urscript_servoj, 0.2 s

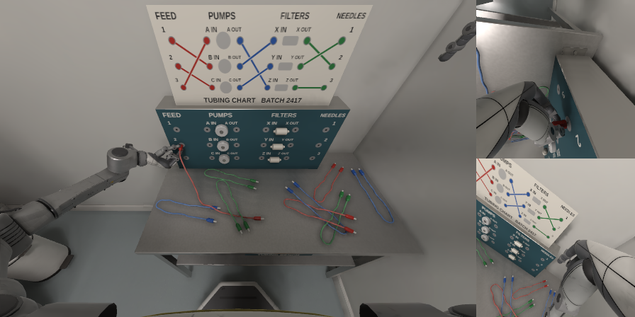R joints 13 112 31 104 -71 91 -152, 410 -383 612, 0 0 -100, 100 0 0, 73, tips 9 -10 133, 17 112 134, 7 47 80, -11 44 71. L joints 27 60 -45 80 -42 36 -73, 687 278 178, 64 -75 17, 5 26 96, 2, tips 16 -37 134, 17 -62 135, 7 -48 68, -12 -47 60. Torso joints 787. Base. Head 0 46. Camera 133 0 687, 69 0 -72, 0 -100 0
servoj([0.2306, 1.9583, 0.5464, 1.8199, -1.2374, 1.5840, -2.6517]) # right
rq_move(75) # right
set_thumb([0.009, -0.010, 0.133]) # right
set_index([0.017, 0.112, 0.134]) # right
set_middle([0.007, 0.047, 0.080]) # right
set_ring([-0.011, 0.044, 0.071]) # right
servoj([0.4737, 1.0549, -0.7785, 1.3967, -0.7369, 0.6359, -1.2754]) # left
rq_move(250) # left
set_thumb([0.016, -0.037, 0.134]) # left
set_index([0.017, -0.062, 0.135]) # left
set_middle([0.007, -0.048, 0.068]) # left
set_ring([-0.012, -0.047, 0.060]) # left
set_torso([0.787])
set_base([0.000, 0.000, 0.0000])
set_head([0.0007, 0.8017])

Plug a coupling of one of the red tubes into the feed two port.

servoj([0.2298, 1.9591, 0.5458, 1.8193, -1.2371, 1.5827, -2.6523]) # right
rq_move(73) # right
set_index([0.017, 0.112, 0.135]) # right
servoj([0.4789, 1.0528, -0.7812, 1.3915, -0.7374, 0.6372, -1.2732]) # left
rq_move(255) # left
set_thumb([0.016, -0.036, 0.134]) # left
set_index([0.018, -0.062, 0.135]) # left
set_middle([0.007, -0.049, 0.067]) # left
set_base([0.000, 0.000, -0.0003])
